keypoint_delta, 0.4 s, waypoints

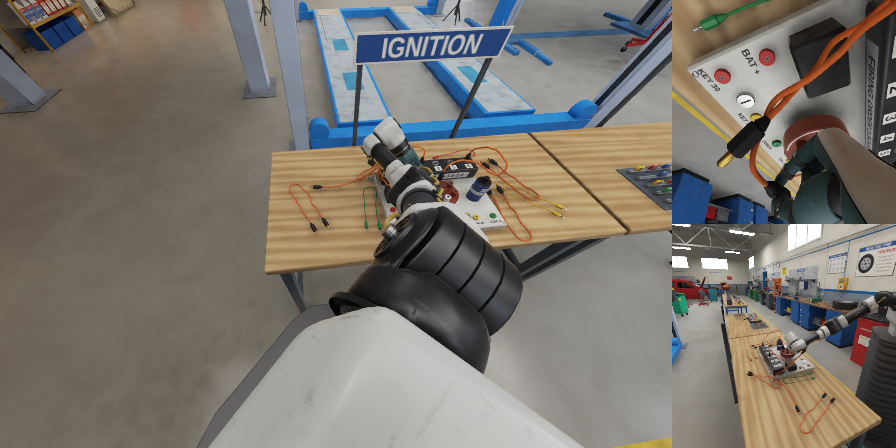R 308 550 540, 66 12 -74, 21 92 34, 2, tips 11 34 124, 17 58 126, 7 45 63, -10 43 56, -22 42 51. Base. Head -52 55. Camera 736, 0 82 57, 100 0 0

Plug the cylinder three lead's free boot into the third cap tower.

R463481506535513540524507532t505529487i505468484m500500500r500500500l501499501 B500500500
